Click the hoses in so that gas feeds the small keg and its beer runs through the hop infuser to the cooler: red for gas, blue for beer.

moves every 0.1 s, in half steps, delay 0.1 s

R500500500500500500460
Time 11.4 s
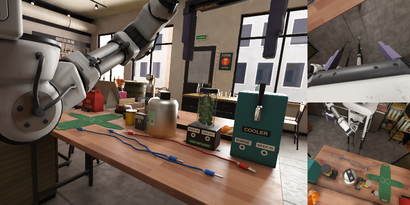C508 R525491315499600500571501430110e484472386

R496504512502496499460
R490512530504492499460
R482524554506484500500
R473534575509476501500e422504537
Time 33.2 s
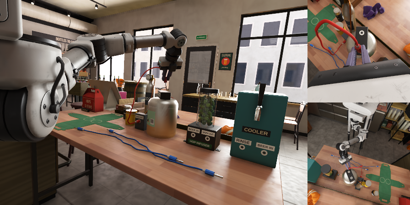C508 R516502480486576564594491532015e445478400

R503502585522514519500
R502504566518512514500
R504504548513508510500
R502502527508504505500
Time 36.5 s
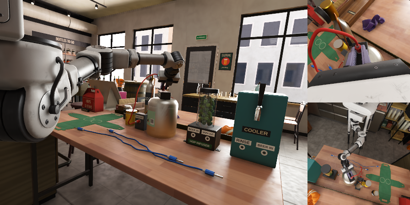C508 R516515498483562576598501521015e450487403

hold
R499498498500500500500
hold
hold
hold
R500500500
hold
hold
hold
R500500500500500500525
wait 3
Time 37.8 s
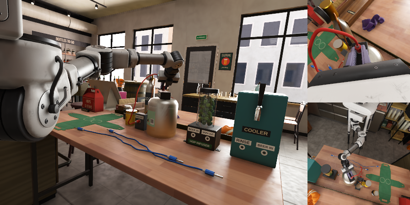C508 R516515498484563576598501521015e450487403

hold
hold
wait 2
R500496496
R502482482503500501500
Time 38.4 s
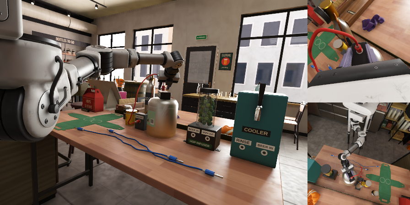C508 R516515498484563576598501521040e450487403

R501470465502498499500
R495470444493494492500
R485480429481490484500
R472492423472486479500
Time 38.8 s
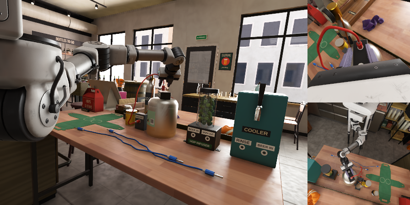C508 R515510490484565574597498523040e444482401

R465504421470484477500
R464516419470482477500
R469526420469484476500
R478536421467484476500
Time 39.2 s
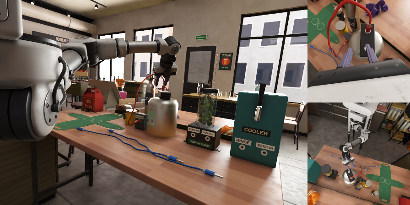C508 R509511476487579561594490533040e436481400

R489544423467482476500
R503552426467482476500
R514556430468484474500e476548511
R520558434469484476500e481554512
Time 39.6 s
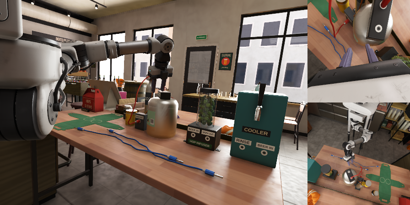C508 R507520459496592539586483549040e426488401

R522558436469484476500
R524558435469482476500
R522560436469482476500
R523558437469484476500
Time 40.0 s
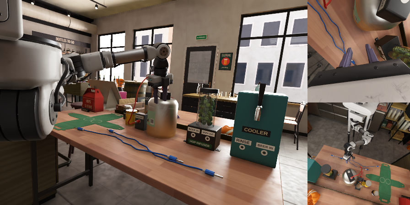C508 R511532446509598519576481563040e422499403

R523558437469484476500
R523558437469484476500
R523558437469484476500
R523558437469484476500
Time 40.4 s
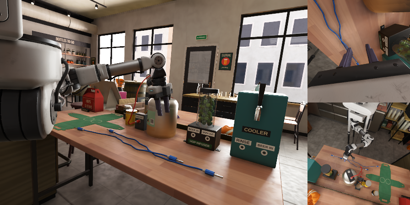C508 R516544433524597500565484574040e417512403

R523558437469484476500
R523558437471484475500
R523556437472484477500
R521552443472486479500
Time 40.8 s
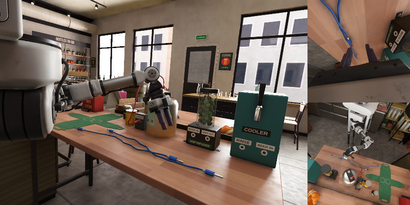C508 R520555420541590484553490584040e412529400

R519546450476488482500
R513538463481490484500
R511526472487492488500
R505512485
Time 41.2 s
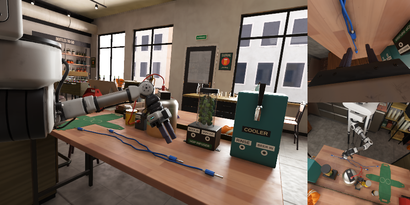C508 R524564410553581474545498589040e408541395

hold
hold
R498504501500500500483
R501516497498500501500
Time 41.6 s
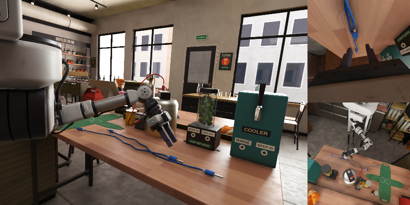C508 R524565409555579474544499590040e408542395

R502532495
R502542495497502499500
R502544495
R501542497
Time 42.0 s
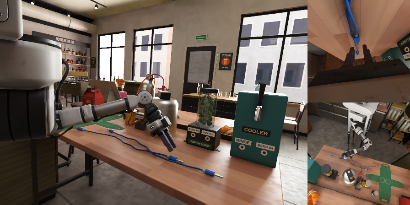C508 R525572408555579472545500589023e408545394

R500534500
R500526500
R501518502
R504510505
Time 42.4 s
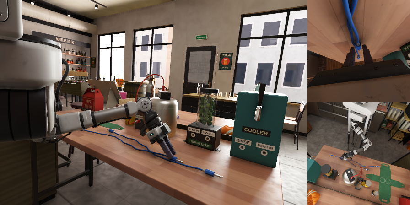C508 R525578408555579472545500589023e408548392

R506504510
R509500512
R508500514
R507504512
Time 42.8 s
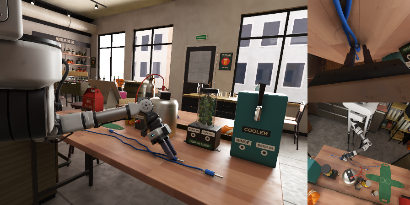C508 R526579409555579472545500589023e409549392

R505506509
R503508503
R501508502
hold
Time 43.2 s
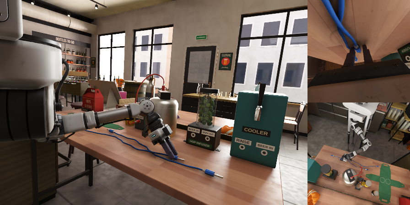C508 R527580411555579472545500589023e411549393

hold
R500500500500500500476
hold
hold
hold
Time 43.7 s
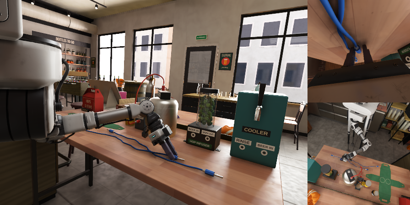C508 R527581411555579472545500589023e411549393

hold
hold
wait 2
R500486500500498500500e502502499
R501472502500492500500
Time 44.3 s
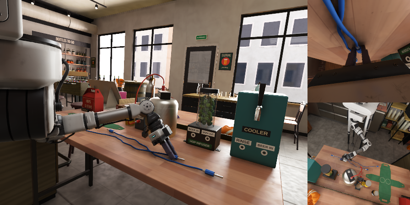C508 R527580411555579472545500589016e411549393

R503466503500482500500
R505470507500472500500
R509472512500464500500
R512474519499462498500
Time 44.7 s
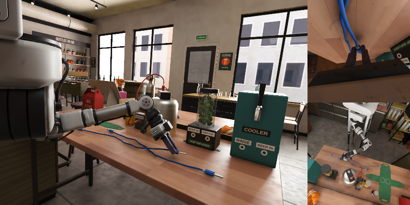C508 R528574412558579480532500595016e410547393

R515480522499460498500
R516486526499460498500
R519490527500460500500
R520492529500460500500
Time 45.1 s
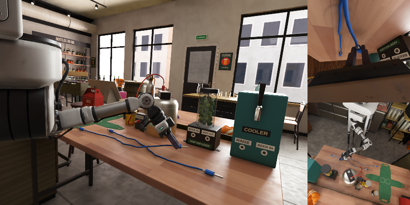C508 R531570418562579499501500600016e409545394

R519494527500460500500
R519496527500462500500
R520498529500460500500
R518498530500460500500
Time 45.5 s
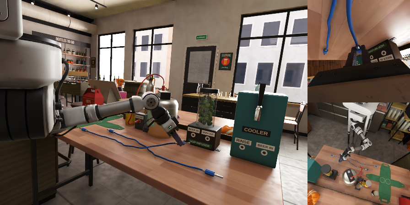C508 R535569423559579516474500596016e413543396

R519498527500460500500
R518498530500460500500
R520500529500460500500
R520500529499460498500
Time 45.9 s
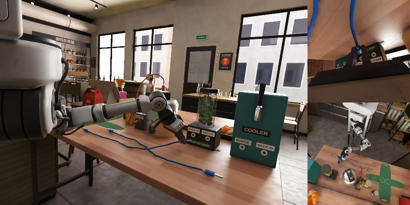C508 R539569429553579532448500585016e419542399

R519500527499460498500
R517500528500460500500
R516500526500464500500
R516502524500468500500
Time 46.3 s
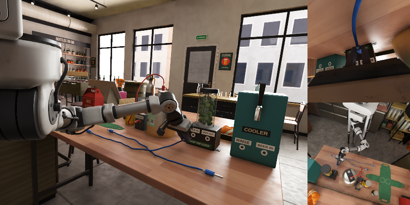C508 R543569434542579545427500568016e428542401

R512502519500474500500
R510502513500482500500
R505500507500490500500
hold
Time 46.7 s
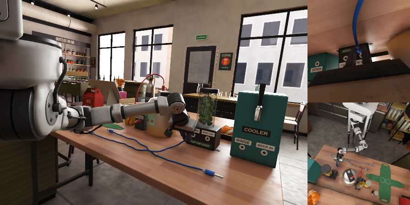C508 R545570437536579550418500558016e434541402

hold
hold
R505498507504500499500
R510496513506500498500
R513498516
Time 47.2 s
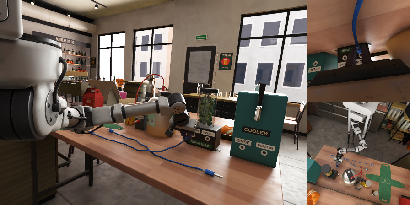C508 R546569439536577552418500557016e435541402

R513498516501500497500
R514498518
R514498518
R514500518502498499500
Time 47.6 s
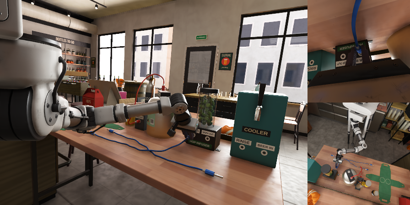C508 R549569442537577552418500557016e437541403

R512500519
R512500521504500499500
R511498522
R512498525
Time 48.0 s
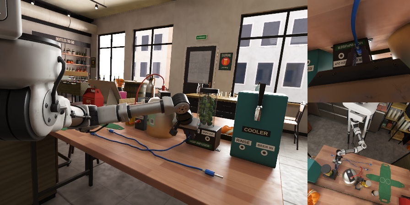C508 R551569445537576553418500557016e439540403

R511498524503498497500
R513498527507498495500
R515498533
R518498534
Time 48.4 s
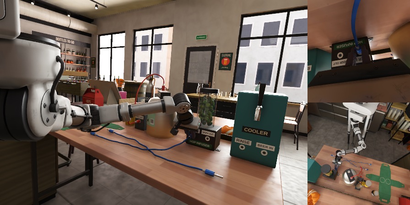C508 R551569446536577553418500557016e440540403

R513498527
hold
R509498522507498495500
hold
hold
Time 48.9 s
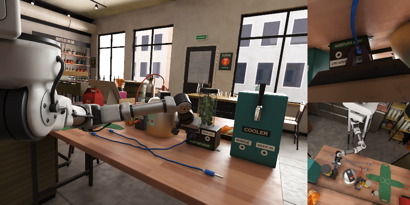C508 R553569448537576553418500557016e442540403

R504500509504500499500
R499500498500500500500
R498502494
R499502496500500500500
hold
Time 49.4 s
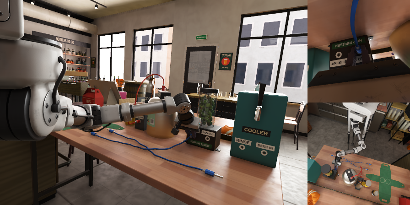C508 R553569448537576553418500557016e441540403

hold
R499502496498500501524
hold
hold
hold
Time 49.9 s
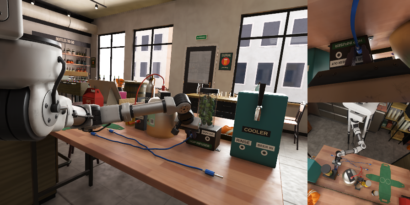C508 R553570448537576553418500557033e441540403

hold
hold
R495494491
R484486476
R473476459500504506500
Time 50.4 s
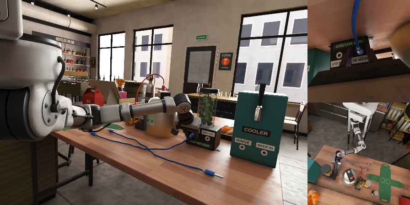C508 R552569447537577553418500557040e441540403

R463468444498514516500
R453462435496520523500
R443460432496524527500
R432464441495526530500
